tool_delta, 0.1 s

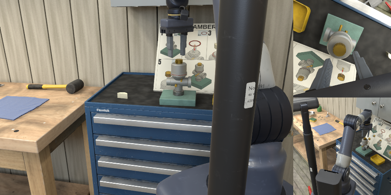R 105 184 982, 0 100 1, -89 1 -46, 42. Base. Camera 366, -1 34 94, 100 2 0

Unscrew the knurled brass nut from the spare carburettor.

R503500502500500501500
